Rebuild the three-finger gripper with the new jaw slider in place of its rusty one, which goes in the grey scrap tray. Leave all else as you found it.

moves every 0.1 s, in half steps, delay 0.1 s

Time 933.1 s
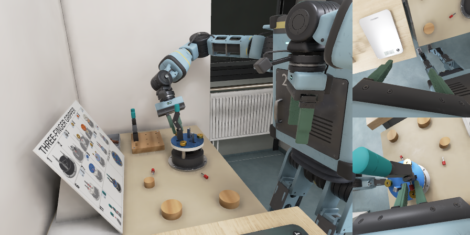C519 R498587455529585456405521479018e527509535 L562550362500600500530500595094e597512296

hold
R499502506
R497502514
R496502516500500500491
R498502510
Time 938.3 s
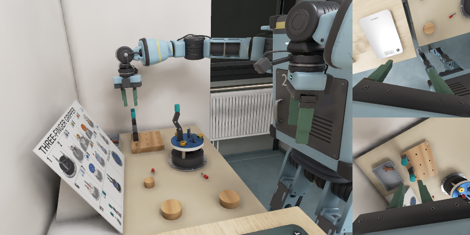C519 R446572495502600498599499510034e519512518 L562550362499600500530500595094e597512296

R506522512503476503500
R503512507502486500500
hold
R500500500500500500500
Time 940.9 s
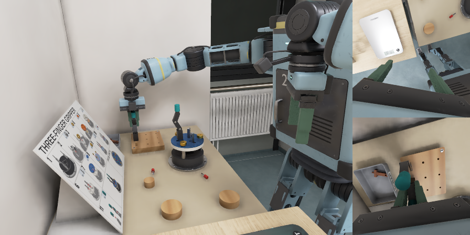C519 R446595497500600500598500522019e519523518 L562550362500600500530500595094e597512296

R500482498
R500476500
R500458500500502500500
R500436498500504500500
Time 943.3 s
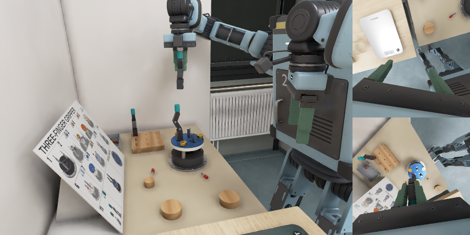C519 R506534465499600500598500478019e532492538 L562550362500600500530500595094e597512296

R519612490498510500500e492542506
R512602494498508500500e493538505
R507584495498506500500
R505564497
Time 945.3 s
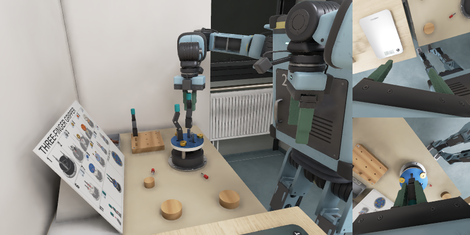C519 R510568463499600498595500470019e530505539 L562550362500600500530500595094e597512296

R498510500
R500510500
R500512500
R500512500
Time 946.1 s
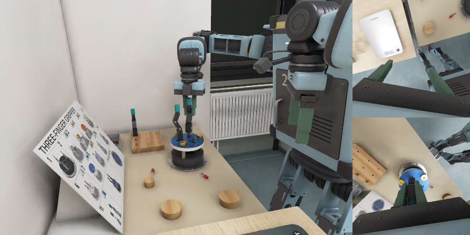C519 R510573463499600498595500470019e530507538 L562550362500600500530500595094e597512296

R500512500
R500510500
R500510500
R500508502
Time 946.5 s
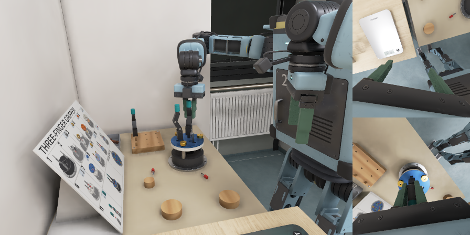C519 R510576463499600498595500470019e529508538 L562550362500600500530500595094e597512296

hold
hold
hold
R500500500500500500500 L500496500
hold
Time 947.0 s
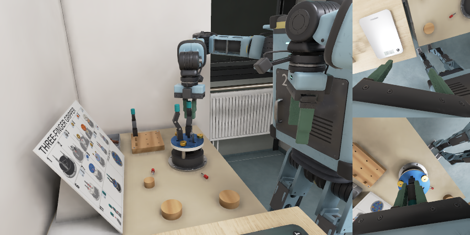C519 R510576463499600498595500470019e529508538 L562550362500600500530500595094e597512296

hold
hold
R500500500500500500515
hold
hold
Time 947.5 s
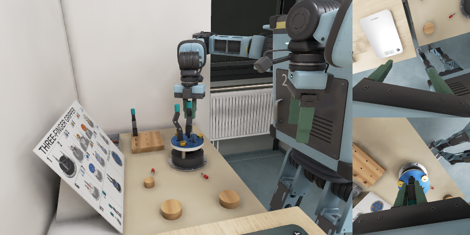C519 R510576463499600498595500470030e529508538 L562550362500600500530500595094e597512296

hold
R500494500
R500480502
R500458502
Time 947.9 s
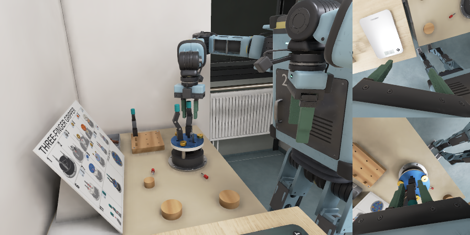C519 R510575463499600498595500470034e529508538 L562550362500600500530500595094e597512296

R500428498
R499404487504496501500
R492396461507486504500e482444455
R488402436511478507500
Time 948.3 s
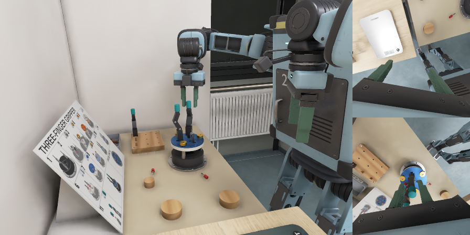C519 R510561462499600499596501471034e530502538 L562550362499600500530500595094e597512296

R485412421515474507500
R487430413519470506504
R495466415521468507500
R505510423521466507500
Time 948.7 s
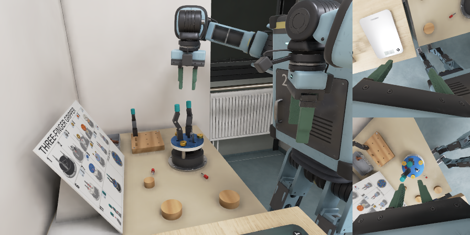C519 R507542447493599509599508490034e523490519 L562550362500600500530500595094e597512296

R516560438521466505500e480504407
R525594452521468505500
R529610462519470504500
R532616468520472503500
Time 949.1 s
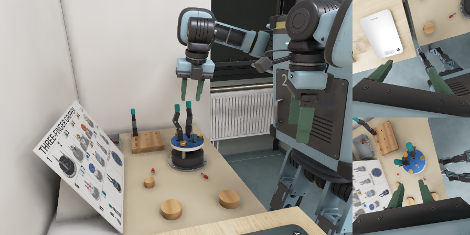C519 R510552433485596522598511516038e518490498 L562550362500600500530500595094e597512296

R531616470520472501500
R531616470518472500500
R531616470518474500500
R529612472519476498500
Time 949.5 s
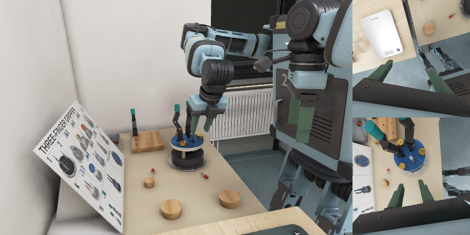C519 R517577426479592533592508538038e516503480 L562550362500600500530500595094e597512296

R524606475516480500500
R519596482513486499500e517556442
R510580490506492499500
R503560497502496500500
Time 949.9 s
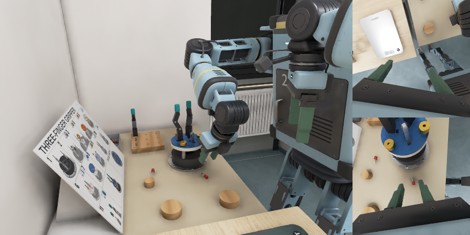C519 R522603420474587542585500553038e519519463 L562550362499600500530500595094e597511296

R502542500
R502522500
R500508498
hold
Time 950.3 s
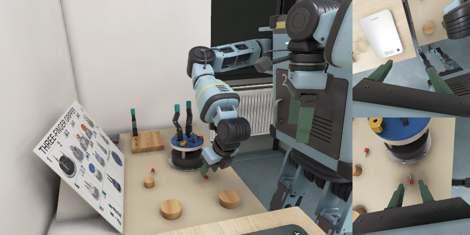C519 R523610420473587542584500553038e520523462 L562550362500600500530500595094e597512296

R500500500
hold
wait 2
R500502500
hold
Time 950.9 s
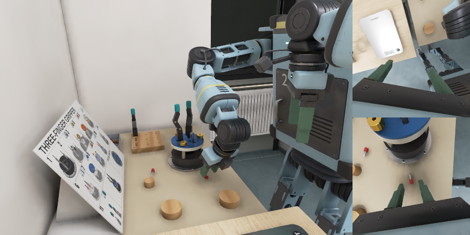C519 R523611420473587541585500553038e520523462 L562550362500600500530500595094e597512296

hold
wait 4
R497508505
R493518511
R493524515
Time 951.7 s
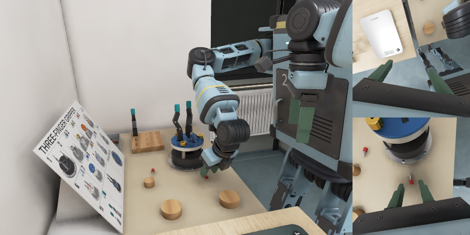C519 R522613421474587541585500553038e520524462 L562550362500600500530500595094e597512296

R491522512
R494518507
R500514502
R500510500
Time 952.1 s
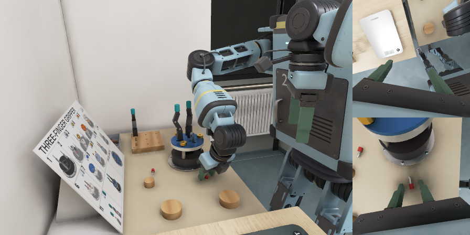C519 R521616423474587541585500553038e520526463 L562550362500600500530500595094e597512296

R500508500
hold
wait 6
R500506498498498500500
R500504498498498500462
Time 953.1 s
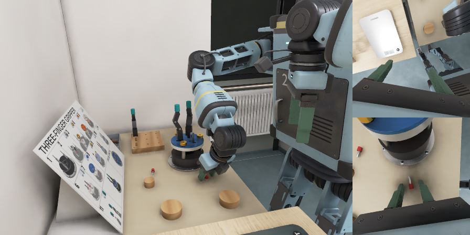C519 R521616423474587542585500553038e520527463 L562550362500600500530500595094e597512296

hold
hold
hold
hold
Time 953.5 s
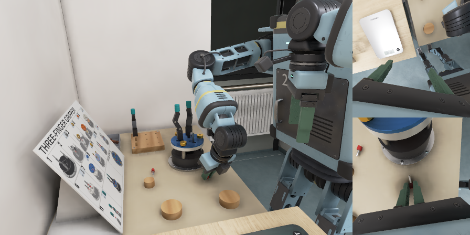C519 R522616423473587541584500554011e520527463 L562550362499600500530500595094e597512296

hold
R498502500
R500488500500498500500
R503470505500496500500
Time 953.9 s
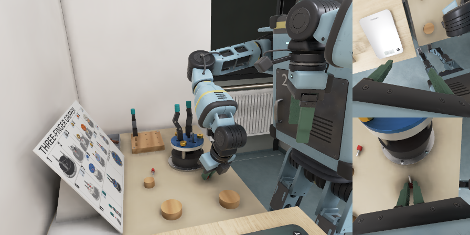C519 R521616423473587541584500555010e520526463 L562550362500600500530500595094e597512296

R513442515502486498500
R529422527503474495500
R542408542506462493500
R545404555508456492500
